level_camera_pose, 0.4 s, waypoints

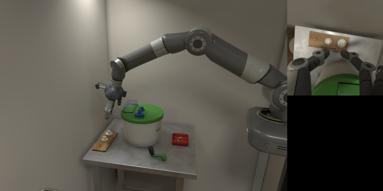R -190 444 1010, -27 96 7, 9 -5 99, 28, tips 0 -26 176, 30 124 157, 0 25 178, -30 124 157. Camera 612, 0 32 95, 100 0 0
R452611502473596507509495599028t500500500i500500500m500500500r500500500

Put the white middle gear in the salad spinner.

R446635497475597507510495599028i500500501m500500499
